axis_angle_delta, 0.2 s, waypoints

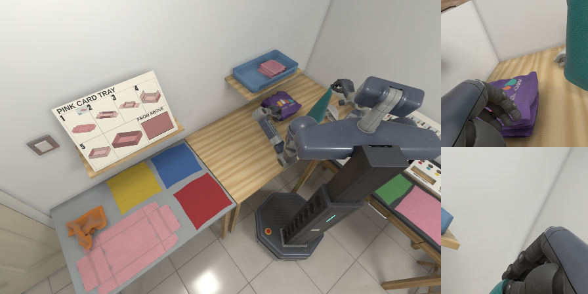R 518 -103 382, 74 26 -63, 65 1 76, 0, tips 14 39 126, 21 50 126, 4 50 126, -13 47 122, -28 49 109. L 490 171 142, 11 -46 -88, -82 46 -34, 36, tips 15 -21 124, 21 -73 125, 4 -72 125, -13 -73 122, -28 -75 109. Base. Camera -531 584 1225, 58 -2 -81, 0 -100 2

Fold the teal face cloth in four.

right position: 0.0 0.1 0.0; rotation: 0.19 0.35 -0.92 0.2; thumb: 0.3 2.3 -0.8; index: -0.1 -1.3 -0.5; middle: 0.1 -0.6 -0.3; ring: 0.0 0.0 0.0; little: 0.0 0.0 0.0
left position: 0.0 0.0 0.0; gripper: 3.6; thumb: 0.0 0.0 0.0; index: 0.0 0.2 0.0; middle: 0.0 0.2 0.0; ring: 0.0 0.2 0.0; little: 0.0 0.0 0.0
base: 0.0 0.0 0.0
